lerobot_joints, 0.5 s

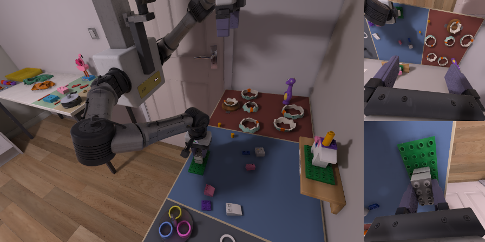R joints 98 52 -112 115 88 -73 -33, 464 -247 46, 0 0 -100, -100 -10 0, 30. L joints 126 -2 -91 51 121 -111 55, 523 -46 467, 0 0 -100, 5 100 0, 94. Torso joints 312. Base. Camera 681 -679 601, -42 66 -62, 89 43 -15
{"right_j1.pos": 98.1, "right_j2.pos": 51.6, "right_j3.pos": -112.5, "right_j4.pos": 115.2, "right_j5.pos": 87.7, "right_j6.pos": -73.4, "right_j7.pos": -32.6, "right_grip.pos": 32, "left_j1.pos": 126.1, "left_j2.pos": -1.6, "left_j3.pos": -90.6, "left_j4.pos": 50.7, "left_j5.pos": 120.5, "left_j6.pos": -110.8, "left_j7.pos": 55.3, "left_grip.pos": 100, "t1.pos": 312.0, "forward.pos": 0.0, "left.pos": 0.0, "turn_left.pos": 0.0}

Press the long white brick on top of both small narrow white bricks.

{"right_j1.pos": 96.9, "right_j2.pos": 51.4, "right_j3.pos": -112.9, "right_j4.pos": 115.0, "right_j5.pos": 86.4, "right_j6.pos": -72.5, "right_j7.pos": -32.2, "right_grip.pos": 0, "left_j1.pos": 126.1, "left_j2.pos": -1.5, "left_j3.pos": -90.5, "left_j4.pos": 50.9, "left_j5.pos": 120.6, "left_j6.pos": -110.8, "left_j7.pos": 55.4, "left_grip.pos": 100, "t1.pos": 311.7, "forward.pos": 0.0, "left.pos": 0.0, "turn_left.pos": 0.0}
